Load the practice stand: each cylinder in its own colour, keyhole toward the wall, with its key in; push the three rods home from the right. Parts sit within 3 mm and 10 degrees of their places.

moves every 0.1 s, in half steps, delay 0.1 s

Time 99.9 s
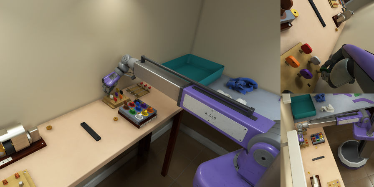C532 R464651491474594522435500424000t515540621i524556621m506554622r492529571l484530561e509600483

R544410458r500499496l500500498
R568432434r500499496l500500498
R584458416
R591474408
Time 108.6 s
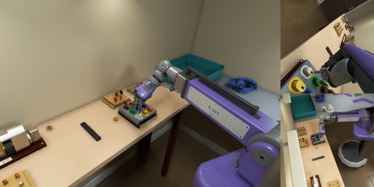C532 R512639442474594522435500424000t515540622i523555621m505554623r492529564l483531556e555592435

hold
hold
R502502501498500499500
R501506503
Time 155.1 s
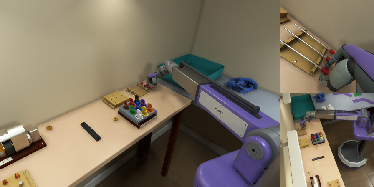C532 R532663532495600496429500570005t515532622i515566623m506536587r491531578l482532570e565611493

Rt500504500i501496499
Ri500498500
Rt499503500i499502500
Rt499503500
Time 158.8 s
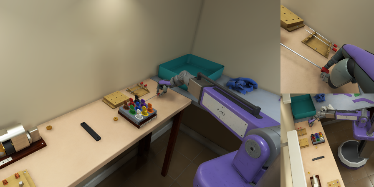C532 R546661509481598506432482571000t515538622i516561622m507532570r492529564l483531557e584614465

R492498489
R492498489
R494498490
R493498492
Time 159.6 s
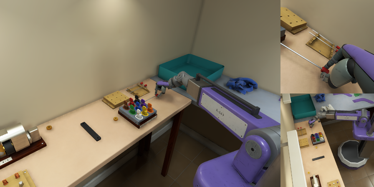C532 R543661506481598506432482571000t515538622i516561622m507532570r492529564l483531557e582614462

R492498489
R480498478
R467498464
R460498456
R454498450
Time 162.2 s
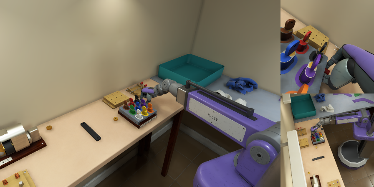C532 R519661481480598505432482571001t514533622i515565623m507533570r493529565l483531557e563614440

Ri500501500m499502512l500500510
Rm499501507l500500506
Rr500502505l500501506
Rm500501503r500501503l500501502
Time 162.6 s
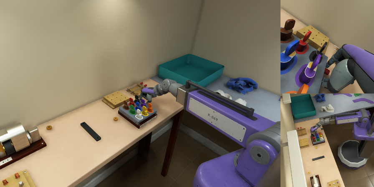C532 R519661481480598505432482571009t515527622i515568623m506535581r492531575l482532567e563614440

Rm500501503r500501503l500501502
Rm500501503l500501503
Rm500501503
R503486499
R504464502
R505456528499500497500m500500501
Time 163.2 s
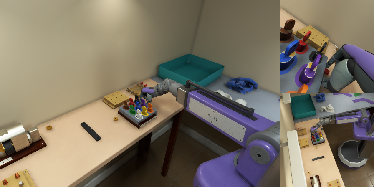C532 R519660481480598505432482571010t515527622i515568623m506536586r492531578l482533570e563612440

R507470575497498494500m500500501
R511490613495498493500
R514500633493498492500
R514506633494498490500
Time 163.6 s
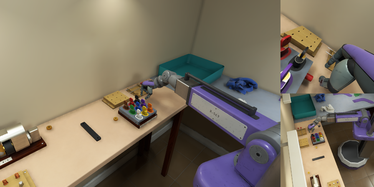C532 R520655497484599502431487571010t515527622i515568623m506536587r492531578l482533570e561607460

R514506633494498490500
R513506630494498490500
R514506626496498491500
R512504607498498492500
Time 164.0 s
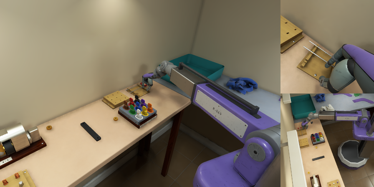C532 R523657527492600496429497570010t515527622i515568623m506536587r492531578l482533570e560607488

R509502580498500495500
R506500547499500497500
hold
hold
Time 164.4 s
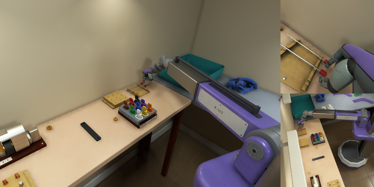C532 R525658538495600495428500570010t515527622i515568623m506536587r492531578l482533570e559607501

hold
hold
R500512500t500501500
R499524502498500499500t500504501i500497500
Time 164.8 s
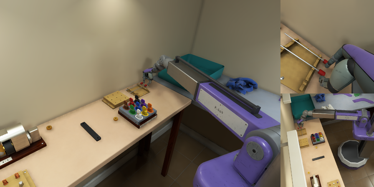C532 R525659538495600495428500570010t515527622i515568623m506536587r492531578l482533570e559608500

R500526500
R501518498t500504500i500496500
Rt500506500i500496500
Ri501495499
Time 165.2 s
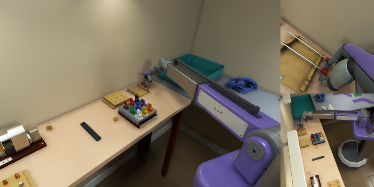C532 R525663539495600494428501570004t515531622i515564623m506536587r492531578l482533570e559611501

Rt500505500i501495499
Rt500504500
Rt500502499i499502501
Rt501507497i500497500m500499498r500499498l501499499
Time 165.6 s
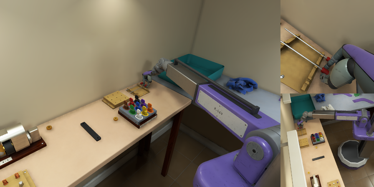C532 R525663539495600494428501570000t515535623i516561622m506536587r492531578l482533570e559611501

Rt501512495i501491498m500498496r500499496l501499496
Ri502488497m500498496l502499496
Rt501513495i502486496m500498496r500499496l502499496
Rm500498496r500499496l502500496
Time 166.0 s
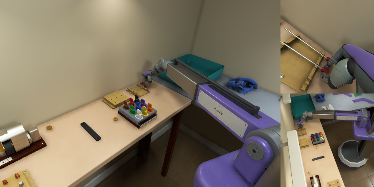C532 R525663539495600494428501570000t515537621i516561622m506534583r492530574l483531566e559611501

Rm500498496r500499496l501499496
R504482497m500499496r500499496l501499496
R505456496m500499496r500499496l500499496
R524444472502500501500m500499496r500499496
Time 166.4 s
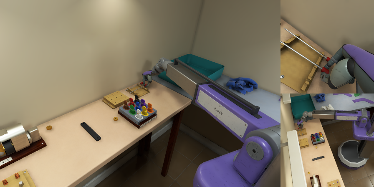C532 R525661538495600495428500570000t515537622i516561622m506533579r492529571l484530561e559608501

R555454437503500504500m500499496r500499496
R582478403502500505500m501499496r500499496l500501498
R593502391501500507500
R595518388501498507500m500500497r500500497
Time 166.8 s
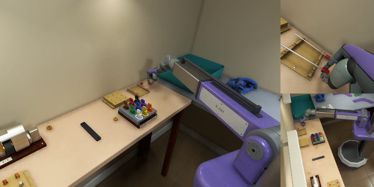C532 R538654522492600496429497570000t515537622i516561622m507531574r492528566l483531557e573604483

R596524391501498507500
R581524405499500506500
R561526430500500504500m500501498r500501498
R536522458
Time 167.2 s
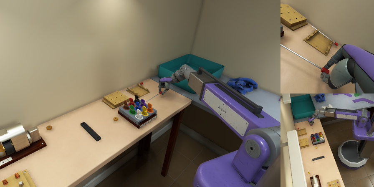C532 R553659505488599497429493570000t515537622i516561622m507532572r492528565l483531557e589610464

R517510482
hold
hold
hold
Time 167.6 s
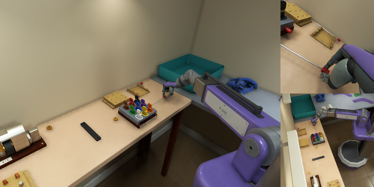C532 R556661501487599497428493569000t515537622i516561622m507533570r492529565l483531557e590611462

hold
R501500498501506498500
R501502498501510498500
R498502495501510498500
R496500491
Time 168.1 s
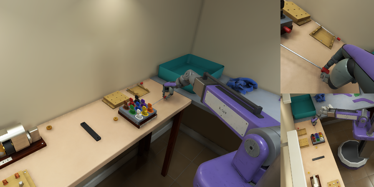C532 R556661501488599498431493572000t515537622i516561622m507533570r492529565l483531557e589611460

R492500489
R491498491
R491498491
R494498490
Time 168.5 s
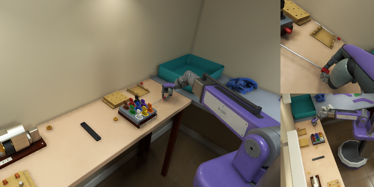C532 R554661499489599498432493573000t515537622i516561622m507533570r492529565l483531557e588611458

R494498490
R494498490
R495498493
hold
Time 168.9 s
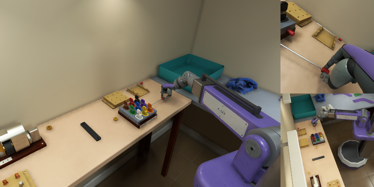C532 R552661497488599498432493573000t515537622i516561622m507533570r492529565l483531557e586611456

hold
Rt503513496r499500498
hold
R506498506
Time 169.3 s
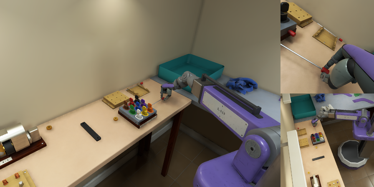C532 R552661497488599498432493573000t515537622i516560622m507533570r492529564l483531557e586611456

R520498518
R527498526
R520498518
hold
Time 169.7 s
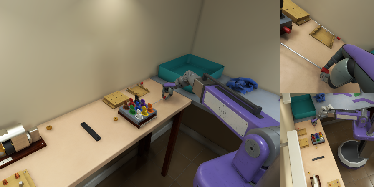C532 R556661501488599498432493573000t516537622i516560622m507533570r492528564l483531557e589611460

hold
hold
R501498498502496501500
R501498498502494501500
R499498497500494500500
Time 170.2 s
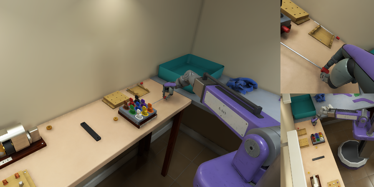C532 R556661501488599499431493572000t516537622i516560622m507533570r492528564l483531557e590611460

R497498494
R494498490
R492498489
R491498491
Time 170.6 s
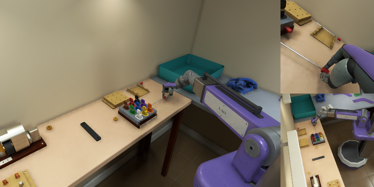C532 R555661500488599498430493571000t516537622i516560622m507533570r492528564l483531557e589611459

R491498491
R492498489
R494500490
R495500493
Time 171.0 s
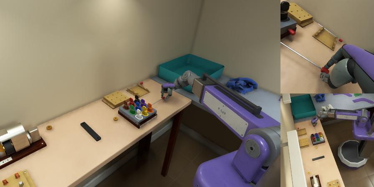C532 R553661498488599498430493571000t516537622i516560622m507533570r492528564l483531557e587611457

hold
hold
hold
R492498489
R481498476
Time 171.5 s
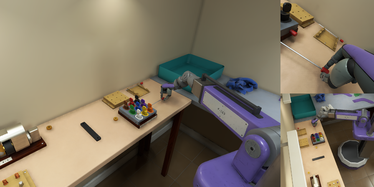C532 R552661497488599498430493571000t516537622i516560622m507533570r492528564l483531557e587611457

R468498462
R459498455t501513495
R453498449
R451498448
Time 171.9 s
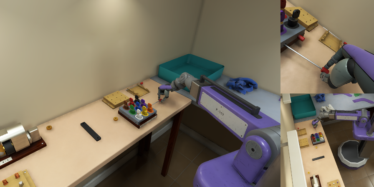C532 R544661489489599498430493571000t515537622i516560622m507533570r492528564l483531557e580611449

R452498446
R453498447
R457498454
R463498459
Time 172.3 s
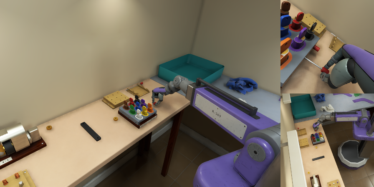C532 R535661480489599498430493571000t515537622i516560622m507533570r492528564l483531557e573611440

R471498466
R476498473
R483498482
R489498487
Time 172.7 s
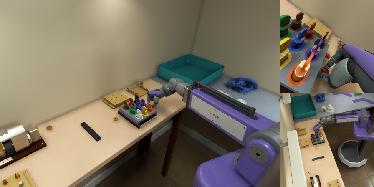C532 R529661473489599498430493571000t515537622i516560622m507533570r492528564l483531557e569611435

hold
R500498496
hold
hold
hold
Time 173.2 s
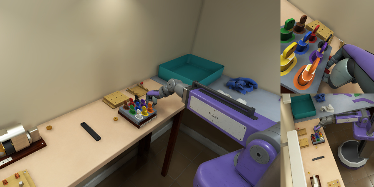C532 R528661472488599498430493571000t514537622i516561622m507533570r492528564l483531557e568611434

Rt502506498i501493499r500500499
R503498499t501500500i500501500r501500500l501500500
Rt500499500r499500500l499500500
R502500501t500499500r499500500l499500500
Rt500499500i500501500r499500500l500500501
Rt500499500l501500500
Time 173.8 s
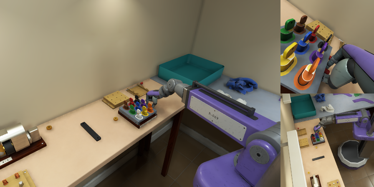C532 R528661472488599498430493571000t514535622i516562622m507533570r491528565l482531556e568611434

R503498499t500496500i500504500l501500500
hold
Rt501496500i500504500m500500503r500500503l500500503
Rt501494500i500504500m500501510r500500505l500500504
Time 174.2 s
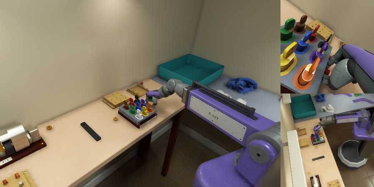C532 R528661472488599498430493571002t514532622i516566623m507533570r492528565l482531556e568611434

Rm500501507r500502509l500501507
Ri499502500m499503510l500501509
Rt500499500i499500500m499502507r500502507
Rm499502507l500501506
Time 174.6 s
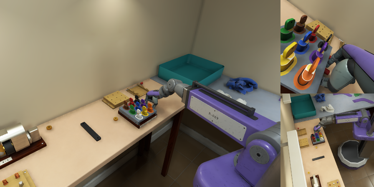C532 R528661472488599498430493571010t515527622i515569623m506534581r492530574l482532565e568611434

Rm500501504r500501503l500500504
Rm500501503l500501503
hold
hold
R502486501l500500501
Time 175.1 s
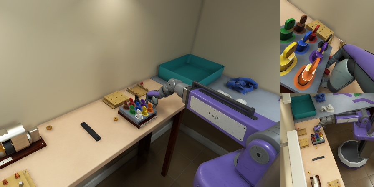C532 R528661472488599498430493571010t515527622i515568623m506536587r492531578l482532570e568611434

R501462503
R497454530
R489470578501500498500
R483490618499500497500
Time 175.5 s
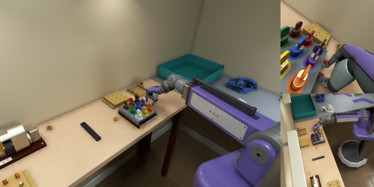C532 R526655482489599498430494571010t515527622i515568623m506536587r492531578l482532570e567606441

R481502635497498496500
R483504636
R483504636499500497500
R483504636500500496500
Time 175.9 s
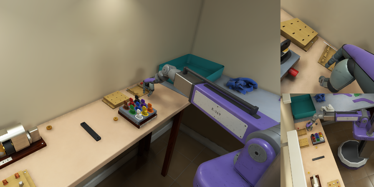C532 R523656506491600496429497570010t515527622i515568623m506536587r492531578l482532570e561606468

R481504635
R480506633501500498500
R482504629499500497500
R485504610
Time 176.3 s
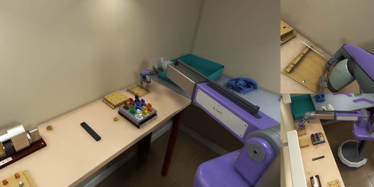C532 R519657536494600494428500570010t515527622i515568623m506536587r492531578l482532570e555606496

R489502583501500498500
R494500549
R498498520
hold
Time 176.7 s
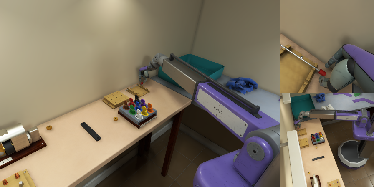C532 R518658545495600494428500570010t515527622i515568623m506536587r492531578l482532570e552607508

hold
R503512499501500498500t500503500
R504526502t500506500i500496500
R504528502
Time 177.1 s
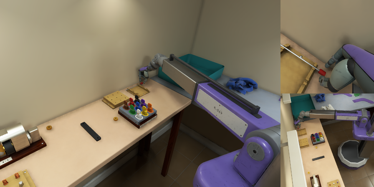C532 R518660546496600495428500570008t515529622i515568623m506536587r492531578l482532570e552609508

R502518501t500505500
Rt500505500i500496500
R501502498t500505500i500495500
Ri501495499
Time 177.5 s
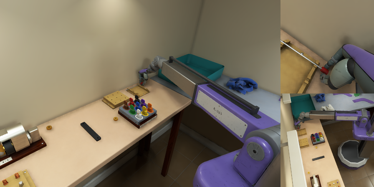C532 R518663546496600495428500570000t515535623i516562622m506536587r492531578l482532570e552611508

R503498499t500501499i500499500
Rt501506497i501495499m500500499r500500499l501500500
Rt501511496i501490498m500498496r500499496l501499497
Rt501514495i502486497l502499496
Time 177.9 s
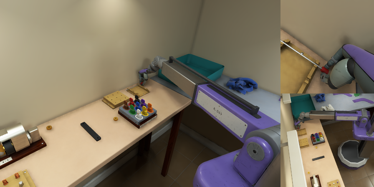C532 R518663546496600495428500570000t515537622i516561622m506535585r492531576l482532569e552611508

Rt501512495m500498496r500499496
Rt501514495i502487497m501498496r500499496l502500496
Rt502514495m501498496r500499496l501499496
Rm500499496r500499496l501499496
R504484497m500499496r500499496l501499496
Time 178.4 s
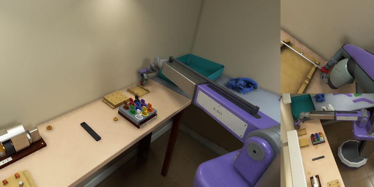C532 R518663546496600495428500570000t515536622i516560622m507533580r492530572l483531563e552611508

R506462494m500499496r500499496l501500497
R523450474498500499500m500499496r500499496l501500497
R552456442495500497500m500499496r500499496l500500498
R577472417491500495500
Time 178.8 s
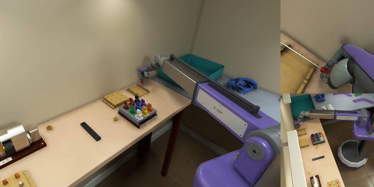C532 R522656541497600494429502570000t515536622i516560622m507532575r492528568l484530559e556604503

R588490402490500493500m500500497r500500496l500501499
R591502399490500493500
R592504398490500493500
R591504399489500494500m500501498r500501497
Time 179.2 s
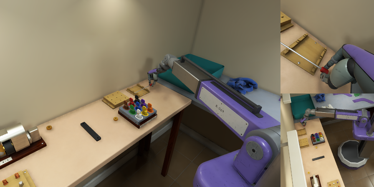C532 R538655523500599489429508570000t515536622i516560622m507532572r492528565l483531557e570603486

R592504398488500493500
R591508399489500492500
R588512402489500492500
R572518418489498494500
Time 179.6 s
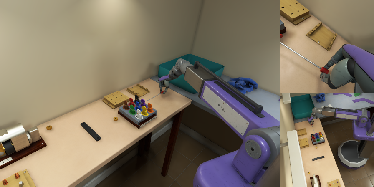C532 R556657503505598482430516569000t515536622i516560622m507533571r493529564l483531557e584603469

R551524444493498496500
R528522470
R512512486
R505502496498500499500
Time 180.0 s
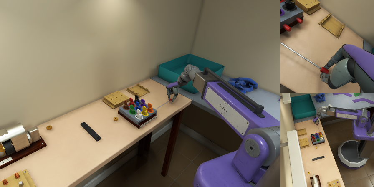C532 R565661492507597479430520568000t515536622i516560622m507533570r493529564l483531557e590606462

hold
R502498501
hold
hold
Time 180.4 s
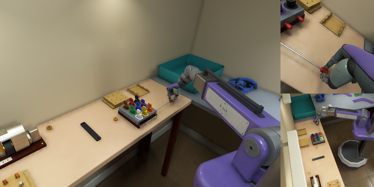C532 R565661492507597478430521568000t515536622i516560622m507533570r493529564l483531557e589605463

R501500498501502498500
R500500500504504497500
R496500498505502496500
R494500494
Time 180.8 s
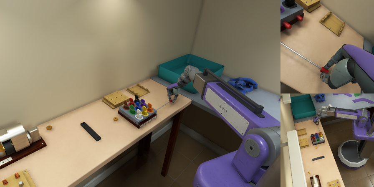C532 R565661492509598480431521569000t515536622i516560622m507533570r493529564l483531557e588606462

R494500490
R494498490
R492498489
R491498491
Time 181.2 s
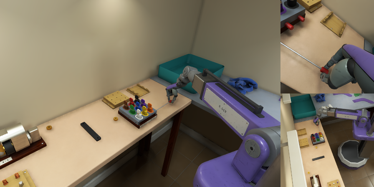C532 R563661491509598480431521569000t515536622i516560622m507533570r493529564l483531557e587606460

R494498490
R495498493
R497498494
hold
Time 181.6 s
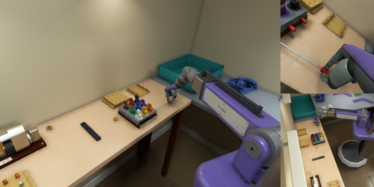C532 R562661489509598480431521569000t515536622i516560622m507533570r493529564l483531557e586606458

hold
hold
R515498515
R527498526
R524498522
